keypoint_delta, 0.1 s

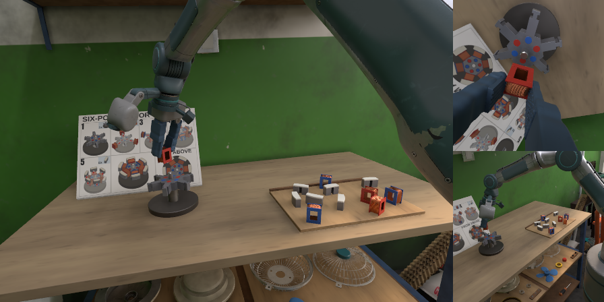R -203 170 651, -30 93 19, -54 -1 -84, 32. Base. Camera 344, -1 27 96, 100 5 0

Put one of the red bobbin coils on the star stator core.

R463510526483500474517500528 B500500500
